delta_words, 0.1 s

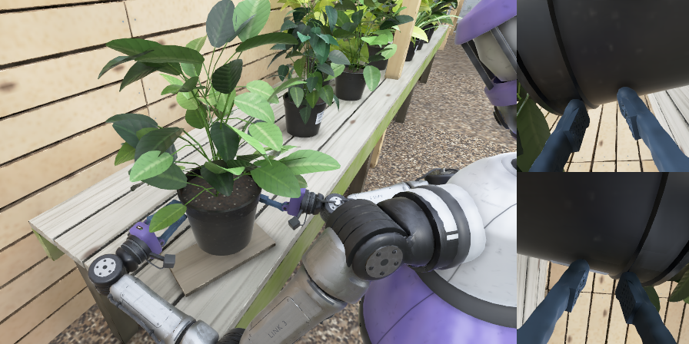R 8 535 678, -96 -11 25, 13 -99 6, 29. L -208 531 583, 53 -11 84, 13 99 4, 30. Camera 720, 0 57 82, 100 0 0

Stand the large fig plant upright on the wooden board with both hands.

R left 15 up 2 near 32 ccw 1 tipleft 1 open 1 L right 8 down 1 near 14 tipaway 1 cw 1 open 1
